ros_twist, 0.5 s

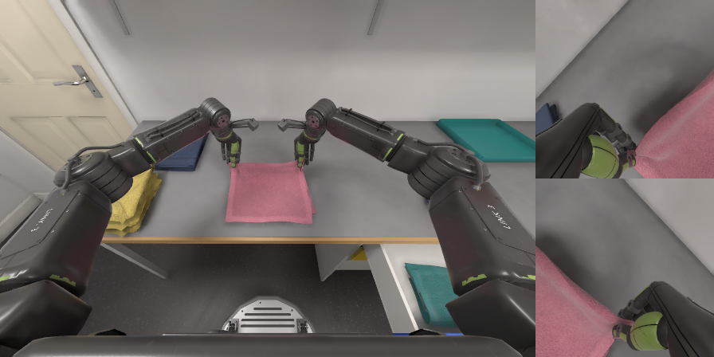R 589 -122 884, -31 -3 -95, 94 13 -31, 0, tips 19 42 125, 23 56 127, 3 47 125, -12 47 122, -28 49 110. L 590 121 887, -30 4 -95, -94 12 31, 2, tips 12 -33 125, 21 -49 125, 4 -52 126, -13 -48 122, -28 -49 109. Base. Head 0 49. Camera 103 0 1353, 66 0 -75, 0 -100 0

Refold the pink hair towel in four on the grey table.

right_twist: {linear: {x: 0.063, y: 0.000, z: -0.058}, angular: {x: 0.00, y: 0.00, z: -0.01}}
right_gripper: {position: 0.000}
right_thumb: {thumb_x: 0.000, thumb_y: 0.000, thumb_z: 0.000}
right_index: {index_x: 0.000, index_y: 0.000, index_z: 0.000}
right_middle: {middle_x: 0.000, middle_y: 0.000, middle_z: 0.000}
right_ring: {ring_x: 0.000, ring_y: 0.000, ring_z: 0.000}
right_little: {little_x: 0.000, little_y: 0.000, little_z: 0.000}
left_twist: {linear: {x: 0.063, y: 0.000, z: -0.057}, angular: {x: 0.00, y: 0.01, z: 0.02}}
left_gripper: {position: 0.000}
left_thumb: {thumb_x: 0.000, thumb_y: 0.000, thumb_z: 0.000}
left_index: {index_x: 0.000, index_y: 0.000, index_z: 0.000}
left_middle: {middle_x: 0.000, middle_y: 0.000, middle_z: 0.000}
left_ring: {ring_x: 0.000, ring_y: 0.000, ring_z: 0.000}
left_little: {little_x: 0.000, little_y: 0.000, little_z: 0.000}
cmd_vel: {linear: {x: 0.000, y: 0.000}, angular: {z: 0.000}}
head: {pan: 0.00, tilt: 0.00}
